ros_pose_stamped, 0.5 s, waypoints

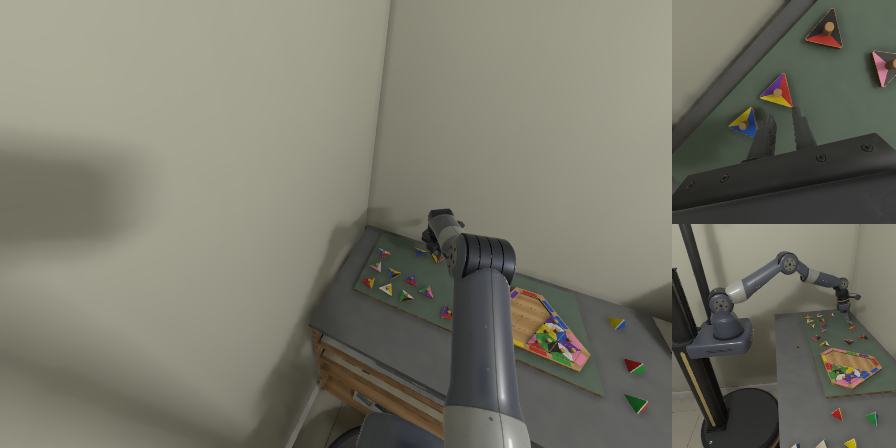R 749 103 70, 27 -16 -95, -47 -88 1, 23. Base. Camera 18 192 768, 68 33 -66, 44 -90 0
pose: {position: {x: 0.7487, y: 0.1027, z: 0.0696}, orientation: {x: 0.958, y: -0.239, z: 0.150, w: 0.045}}
gripper: {position: 0.0235}
base: {forward: 0.0000, left: 0.0000, turn_left: 0.000}

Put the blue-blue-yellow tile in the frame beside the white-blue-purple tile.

pose: {position: {x: 0.7814, y: 0.1624, z: 0.0592}, orientation: {x: 0.954, y: -0.231, z: 0.184, w: 0.048}}
